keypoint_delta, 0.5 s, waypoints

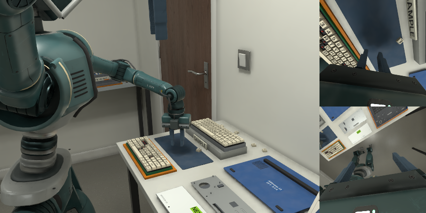R -6 48 601, 0 100 0, 10 0 -99, 110. L 39 542 1130, -1 100 0, 96 1 -28, 28. Base. Camera 599, -2 32 95, 100 6 0

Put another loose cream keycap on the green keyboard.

R500501500 L586527521492499483512500520 B500500500
